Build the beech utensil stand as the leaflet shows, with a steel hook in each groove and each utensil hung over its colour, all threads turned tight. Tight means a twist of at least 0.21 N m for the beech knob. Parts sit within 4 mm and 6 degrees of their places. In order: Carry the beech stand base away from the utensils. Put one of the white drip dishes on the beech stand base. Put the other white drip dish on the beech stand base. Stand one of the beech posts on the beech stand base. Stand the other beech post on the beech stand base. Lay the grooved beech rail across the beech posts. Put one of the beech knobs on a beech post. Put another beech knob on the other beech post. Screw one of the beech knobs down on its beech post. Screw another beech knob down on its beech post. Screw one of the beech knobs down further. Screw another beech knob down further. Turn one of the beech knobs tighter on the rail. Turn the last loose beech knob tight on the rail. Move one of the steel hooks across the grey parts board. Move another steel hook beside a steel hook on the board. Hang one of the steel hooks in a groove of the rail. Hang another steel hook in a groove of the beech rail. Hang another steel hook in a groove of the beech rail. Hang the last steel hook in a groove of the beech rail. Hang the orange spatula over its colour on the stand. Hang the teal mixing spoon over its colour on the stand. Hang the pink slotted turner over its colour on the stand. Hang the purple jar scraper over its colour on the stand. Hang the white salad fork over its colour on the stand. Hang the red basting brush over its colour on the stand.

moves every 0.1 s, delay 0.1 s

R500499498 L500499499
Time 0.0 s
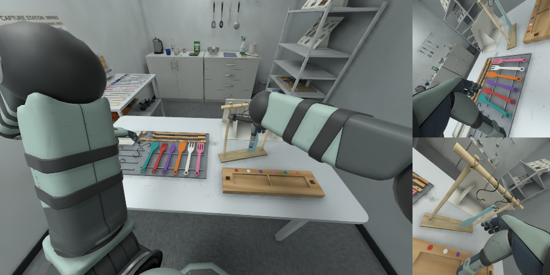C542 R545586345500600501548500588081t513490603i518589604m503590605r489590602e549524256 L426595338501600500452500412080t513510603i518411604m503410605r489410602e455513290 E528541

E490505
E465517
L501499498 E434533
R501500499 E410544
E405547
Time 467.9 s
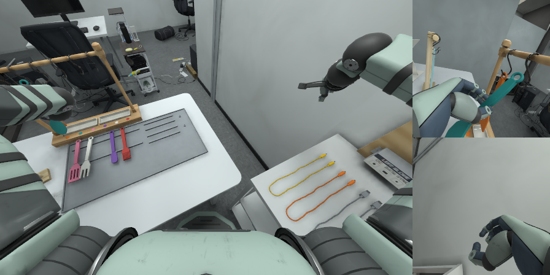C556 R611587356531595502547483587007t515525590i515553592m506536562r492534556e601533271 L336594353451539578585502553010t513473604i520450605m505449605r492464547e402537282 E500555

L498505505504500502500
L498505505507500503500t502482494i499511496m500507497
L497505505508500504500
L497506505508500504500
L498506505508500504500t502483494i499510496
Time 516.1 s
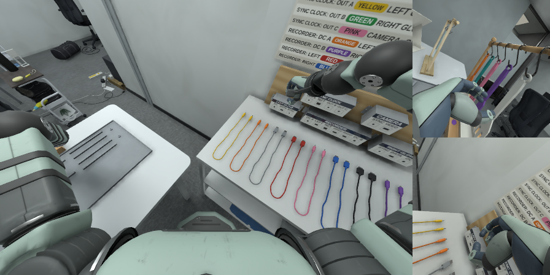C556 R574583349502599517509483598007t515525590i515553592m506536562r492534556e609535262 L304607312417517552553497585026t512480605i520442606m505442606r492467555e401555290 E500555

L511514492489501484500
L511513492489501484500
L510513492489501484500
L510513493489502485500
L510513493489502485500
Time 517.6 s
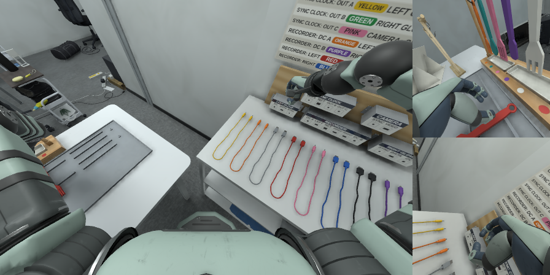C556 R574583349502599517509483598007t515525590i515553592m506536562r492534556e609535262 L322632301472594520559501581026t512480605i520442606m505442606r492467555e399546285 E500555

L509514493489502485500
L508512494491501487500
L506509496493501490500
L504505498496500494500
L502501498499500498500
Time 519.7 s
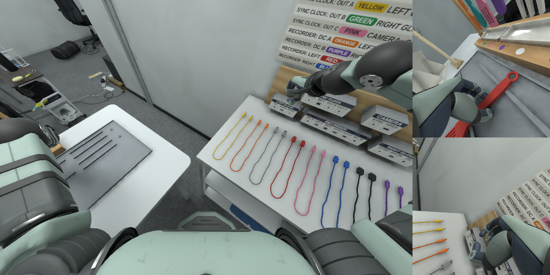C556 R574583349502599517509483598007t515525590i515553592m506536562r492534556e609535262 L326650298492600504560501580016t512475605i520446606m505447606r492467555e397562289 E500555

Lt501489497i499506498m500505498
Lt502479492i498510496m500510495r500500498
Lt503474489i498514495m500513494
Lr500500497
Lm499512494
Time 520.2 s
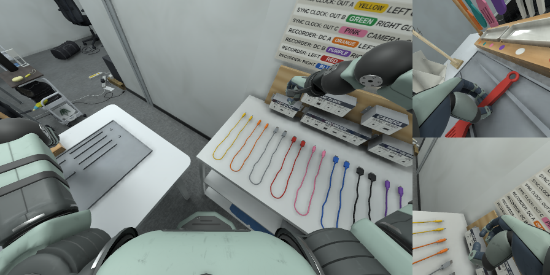C556 R574583349502599517509483598007t515525590i515553592m506536562r492534556e609535262 L326650298492600504560501580010t512472604i520449605m506448605r492467553e397562289 E500555

Lt503477490m498512495r500500498
Lt503479491i498511496m498511495r500500498
Lt502482493i498509497m499510496r500500498
Lt502484495i498508498m500508497r500500498
L501495499t502487496i498507498m500507498r500499498
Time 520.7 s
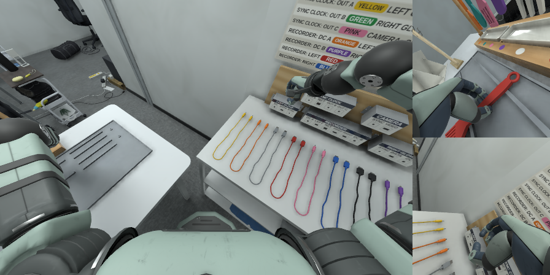C556 R574583349502599517509483598007t515525590i515553592m506536562r492534556e609535262 L326650298492600504560501580011t512472604i520448605m505448605r492467550e397562289 E500555

L501489499t502488496r500499498
L501480499t502490497i499505498m500505498
L501472499t501493498i499504499m500504498r500499499
L501465501501500503500t501494498i500503499m500503498
L501460503504500506500r500499499
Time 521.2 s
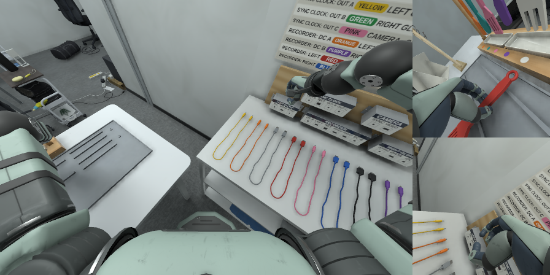C556 R574583349502599517509483598007t515525590i515553592m506536562r492534556e609535262 L326639298490599505560502580012t513473604i520448605m506448605r492465548e399553288 E500555

L501460505508500510500t501492498i499505499m499504498e512465495
L501463506511500513500t501488496i499506498m499506497
L501466507512500515500t502483494i498509497m499508496
L500467508512500516500r500499500
L500468508511500516500t502482494m500509497
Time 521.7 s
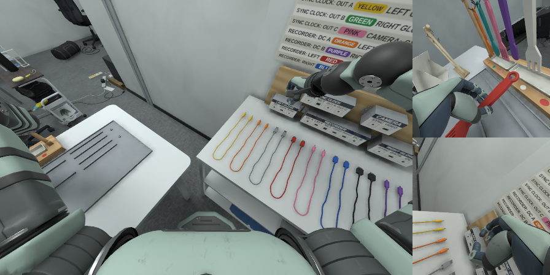C556 R574583349502599517509483598007t515525590i515553592m506536562r492534556e609536262 L325620303468592523560501580011t513472604i520448605m505449605r492464547e404536283 E500555

L500468508511500516500t502481493i499510496
L500469508512500515500
L500469509512500515500t502482494i499509497m500509496
L500469509512500516500t502484494i499508497m499508496
L500468509512500516500t501485495i499507498
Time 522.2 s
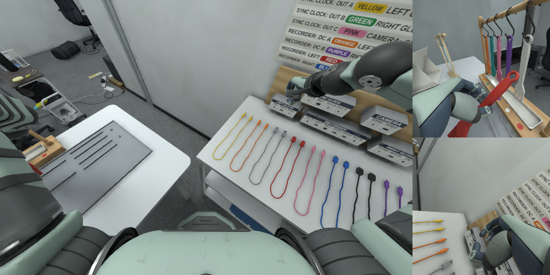C556 R574583349502599517509483598007t515525590i515553592m506536562r492534556e609536262 L324603308444572541560501580011t512472604i520449605m505449605r492464547e410527280 E500555

L500469509512500515500t501487496i499506498m499506497
L499470508512500515500t501488496
L494475511511500514500t501489496
L486486516509500512500
L483497516506500508500t501488496
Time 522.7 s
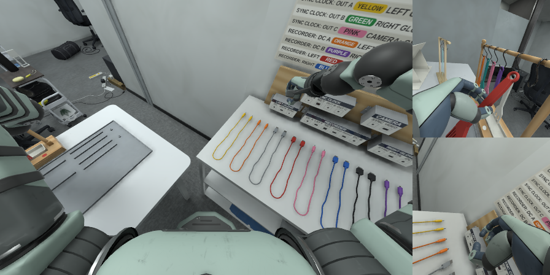C556 R574583349501599517509483598007t515525590i515553592m506536562r492534556e609536262 L320588316429545553560500580011t512473604i520449605m505449605r492464547e413527282 E500555

L484505513t502484495i499507498m500507497
L490505507t502480493i498509497m500509496
Li498510497
hold
Lt502483494i499509497
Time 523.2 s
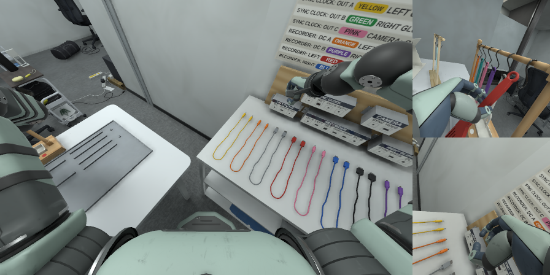C556 R574583349502599517509483598007t515525590i515553592m506536562r492534556e609536262 L316590319428542554560500580011t512472604i520449605m505449605r492464547e411531284 E500555

Lt502484494m500508496
L498501501500499500500t501486495i499507497m500507497
L495503504499496500500t501487496i499506498m500506497
L492504506498493499500t501488496
L491505508498493499500t502486496m499507497
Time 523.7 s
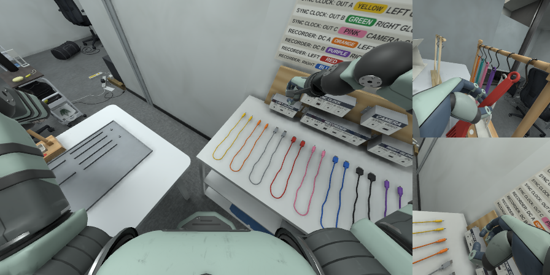C556 R574583349501599517509483598007t515525590i515553592m506536562r492534556e609536262 L314591321425543550556501583011t512473604i520449605m506448605r492464547e410536287 E500555

L492505507499495499500t502485495i499507498
L494504504
L495503502501500501500
L495503503502500502500t502486495
L495504503503500503500
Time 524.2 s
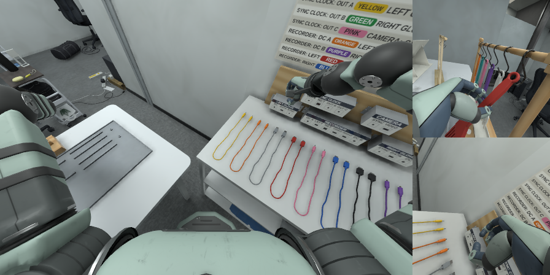C556 R574583349502599517509483598007t515525590i515553592m506536562r492534556e609536262 L310594324423543546552501586011t512472604i520449605m505448605r492464547e408543291 E500555

L496505503504500505500
L496506503505500506500
L495505503505500507500
L495505503505500507500
L495505503505500507500
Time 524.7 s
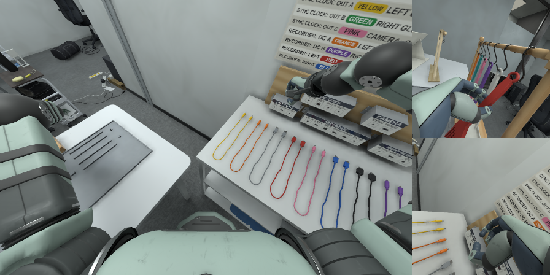C556 R574583349502599517509483598007t515525590i515553592m506536562r492534556e609536262 L307597326419531549551499586011t512472604i520448605m505448605r492464547e407551293 E500555

L495504504505500507500
L495504503505500507500
L496504503505501507500
L496504504506501507500
L495504504506500507500
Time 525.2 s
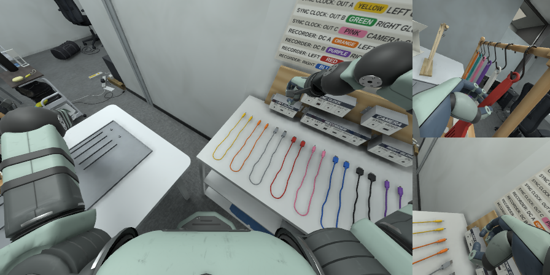C556 R574583349502599517509483598007t515525590i515553592m506536562r492534556e609536262 L304600329416515552552497585011t512472604i520448605m505448605r492464547e405561295 E500555

L495504504505500507500
L495504504505500507500
L495504504506500508500
L495503504505500507500
L496503503505501506500
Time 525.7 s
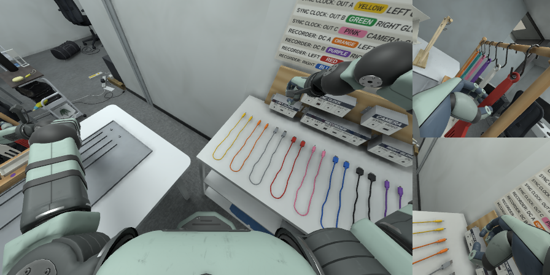C556 R574583349501599517509483598007t515525590i515553592m506536562r492534556e609536262 L301602331415499552552496585011t512472604i520448605m505448605r492464547e403578295 E500555

L499501502503501504500
hold
hold
L501499498
hold
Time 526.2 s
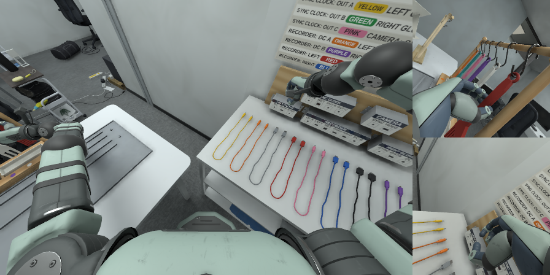C556 R574583349501599517509483598007t515525590i515553592m506536562r492534556e609536262 L300602332415495553553495585011t512472604i520448605m505448605r492464547e403583294 E500555

hold
hold
Lt501493498i499504499m500504499
Lt499500500i500501500m500501500
Lt500501500i500499500m500499500
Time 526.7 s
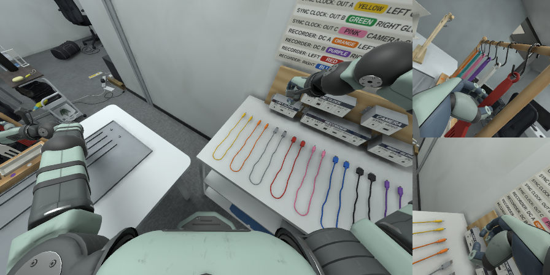C556 R574583349502599517509483598007t515525590i515553592m506536562r492534556e609536262 L300602332415495553553496585012t512473604i520448606m505448605r492464547e403583294 E500555

hold
Lt501500500i500498500m500499500
Lt500501500m500499500
Lt500504500i500496500m500495500
Lm500496500
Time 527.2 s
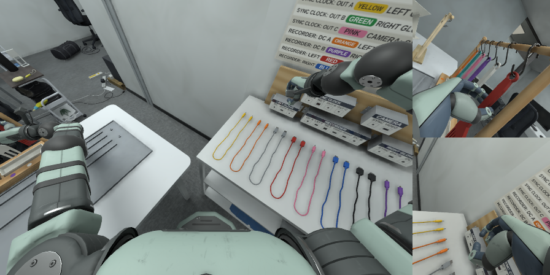C556 R574583349502599517509483598007t515525590i515553592m506536562r492534556e609536262 L300602332415495553553495585017t512475604i520446606m505446605r492464547e403583294 E500555

Li500497500r500501502
Lr500501504
Lr500501504
Lr500501505
Lr500501504
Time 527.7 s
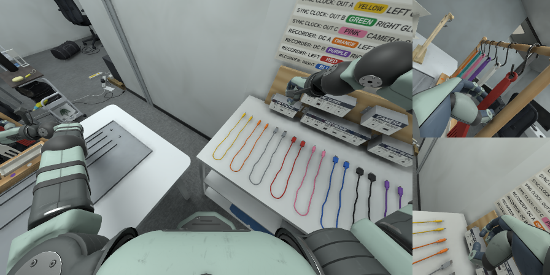C556 R574583349502599517509483598007t515525590i515553592m506536562r492534556e609536262 L300602332415495553553495585023t512478604i520443606m505443605r492465551e403583294 E500555

Lr500501504
L503499497
L507499494501499500500
L513499490
L520499486
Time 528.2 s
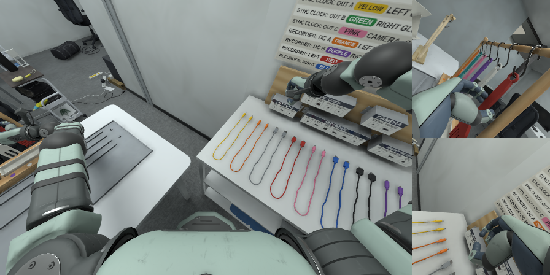C556 R574583349502599517509483598007t515525590i515553592m506536562r492534556e609536262 L302603330415494552552495585023t512478604i520443606m505443605r492466555e404578295 E500555

L522500486
L517500489
L510500493
hold
hold
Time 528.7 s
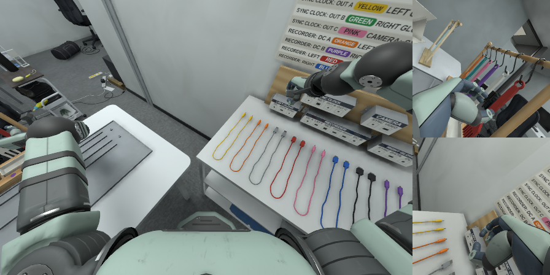C556 R574583349502599517509483598007t515525590i515553592m506536562r492534556e609536262 L310603326415494552553495585023t512478604i520443606m505443605r492466555e407569297 E500555

hold
hold
hold
L505502497498501499500
L511508496495501497500
L521515494492502494500e512489506
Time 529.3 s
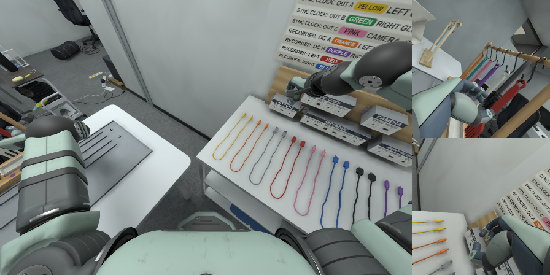C556 R574583349502599517509483598007t515525590i515553592m506536562r492534556e609536262 L312605325415498553553497585023t512478604i520443606m505443605r492466555e408567297 E500555

L530521492488503492500
L536523492486503491500
L538523492485504490500
L538521493484505490500
L539519494484506491500
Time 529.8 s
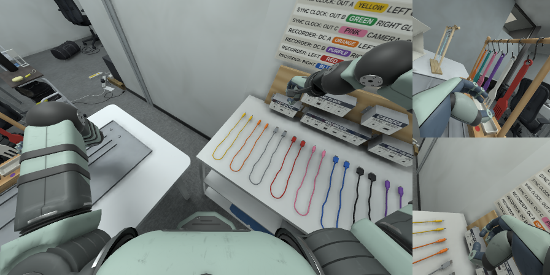C556 R574583349502599517509483598007t515525590i515553592m506536562r492534556e609535262 L330617322421526556560509580023t512478604i520443606m505443605r492466555e416558300 E500555

L539516495484507492500
L540513497485507492500
L540509498485508493500
L540506499484509494500
L540503501484510494500
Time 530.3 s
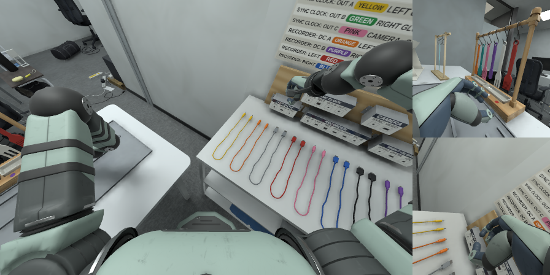C556 R574583349501599517509483598007t515525590i515553592m506536562r492534556e609535262 L352624321435552555573522565023t512478604i520443606m505443605r492466555e425550301 E500555

L540501502485510494500
L539497503486511495500
L539494504486512496500
L538490505486513496500
L538487506486513497500
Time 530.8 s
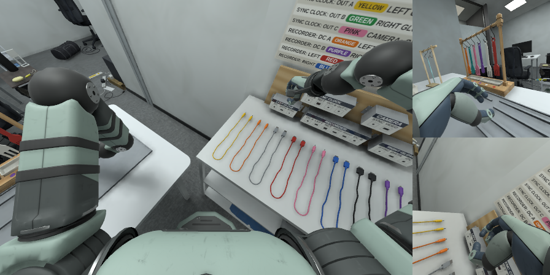C556 R574583349501599517509483598007t515525590i515553592m506536562r492534556e609535262 L374623323451571551586530541023t512478604i520443606m505443605r492466555e437538299 E500555

L537485507487514497500
L537483508488514497500
L536480509489515498500
L535477510489515498500
L535475511489516498500
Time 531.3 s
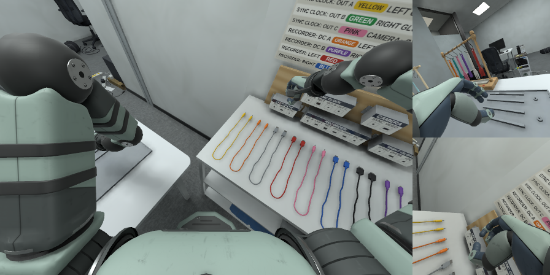C556 R574583349501599517509483598007t515525590i515553592m506536562r492534556e609535262 L394614327467583544594533509023t512478604i520443606m505443605r492466555e446523289 E500555

L534474511489516498500
L534472511490517498500
L534471512490517499500
L533472512490517499500
L533472512490516499500
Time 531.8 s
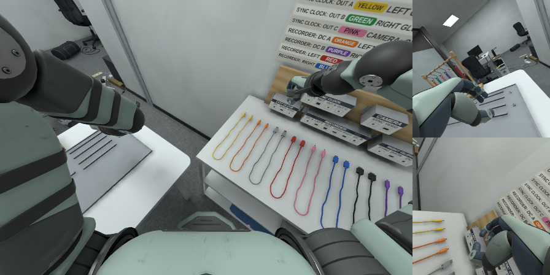C556 R574583349501599517509483598007t515525590i515553592m506536562r492534556e609535262 L413599333480591535592530474023t512478604i520443606m505443605r492466555e449509272 E500555

L534471513490517498500
L534471512490517498500
L533471512490517499500
L533472512490517499500
L533472513491517499500
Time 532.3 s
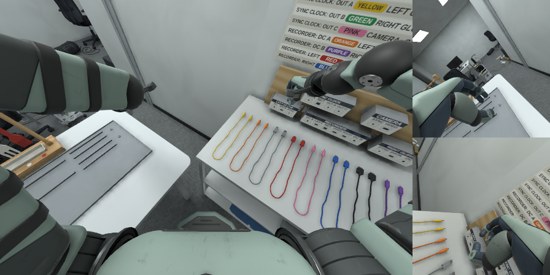C556 R574583349501599517509483598007t515525590i515553592m506536562r492534556e609535262 L432584340491597522580520443023t512478604i520443606m505443605r492466555e450503259 E500555

L532473512491517499500
L527477509492517499500
L521483506493517500500
L514489503495518500500
L509494500496519500500e479498497
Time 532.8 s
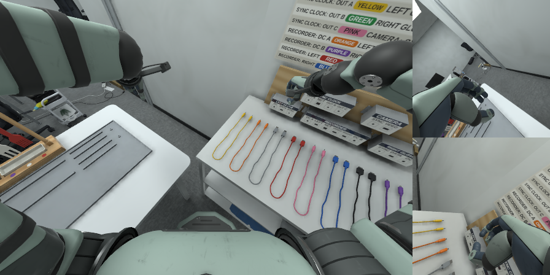C556 R574583349501599517509483598007t515525590i515553592m506536562r492534556e608535262 L445574344496599510557510419023t512478604i520443606m505443605r492466555e448502254 E500555

L503499497498519500500e467500499
L499503496499519500500e461502501
L496506495499520501500e458505501
L495508494500520501500e457508500
L493510492501519501500e454512499
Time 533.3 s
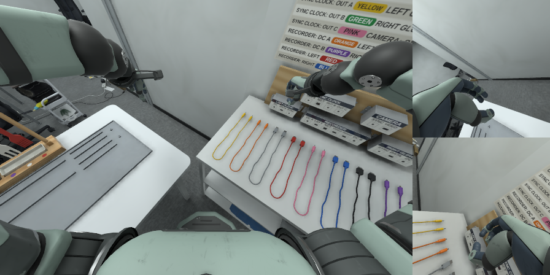C556 R574583349501599517509483598007t515525590i515553592m506536562r492534556e609536262 L446576342498600508525509403023t512478604i520443606m505443605r492466555e428503253 E500555

L491510491501518500500e454516499
L491510492501516500500e460516499
L492508493501513500500e469514499
L496505496e483509500
L499501498500502500500
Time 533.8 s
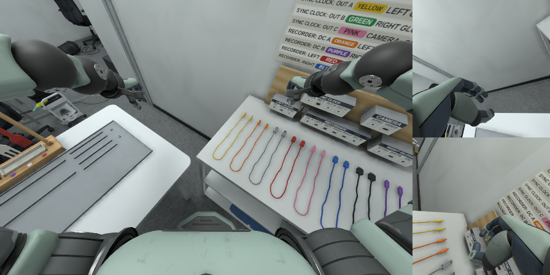C556 R574583349501599517509483598007t515525590i515553592m506536562r492534556e609536262 L443580339500599511500511401023t512478604i520443606m505443605r492466555e410511252 E500555

hold
hold
hold
hold
L498500499
L498501499
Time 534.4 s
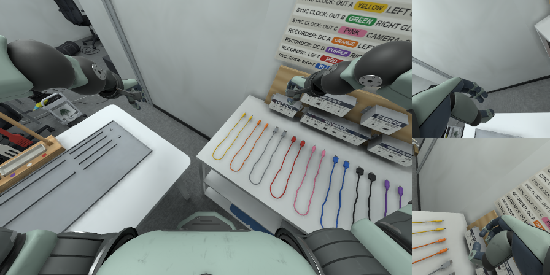C556 R574583349501599517509483598007t515525590i515553592m506536562r492534556e609535262 L442580339500599510500510401023t512478604i520443606m505443605r492466555e409511252 E500555

L498500499
hold
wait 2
E506498
E525491
E555481
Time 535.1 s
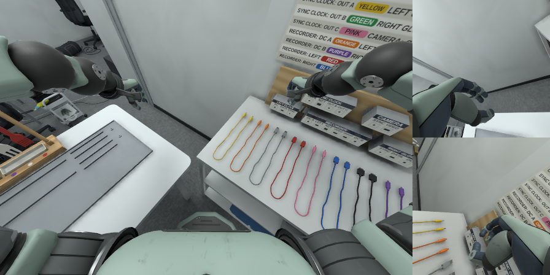C555 R577583347502599517512483598007t515525590i515553592m506536562r492534556e610536259 L445580341500599510497510401023t512478604i520443606m505443605r492466555e410511254 E502554

E588469
E617459
E639451
E652446
E656445
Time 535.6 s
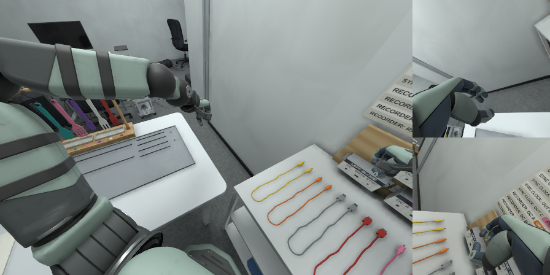C543 R630588279511599513566483574007t515525590i515553592m506536562r492534556e606540188 L517585349506599508441510420023t512478604i520443606m505443605r492466555e439516298 E536542

E648448
E629455
E602464
E569476
hold
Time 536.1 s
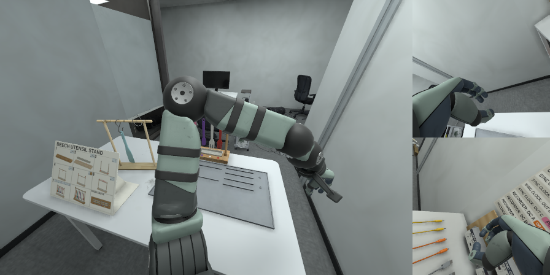C530 R634593186517599503597483518007t515525590i515553592m506536562r492534556e560546128 L588590310510599503404510473023t512478604i520443606m505443605r492466555e495521317 E574529

hold
hold
hold
hold
hold
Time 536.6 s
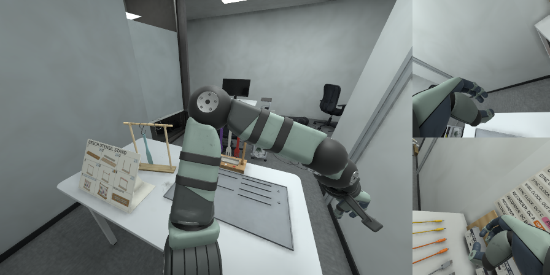C529 R631594178517599502598483512007t515525590i515553592m506536562r492534556e554546125 L593591305510599502403510478023t512478604i520443606m505443605r492466555e500522317 E577528

hold
hold
hold
hold
hold
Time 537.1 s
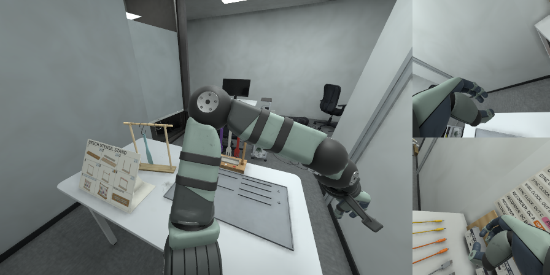C529 R631594178517599502598483512007t515525590i515553592m506536562r492534556e554546125 L593591305510599502403510478023t512478604i520443606m505443605r492466555e500522317 E577528

done
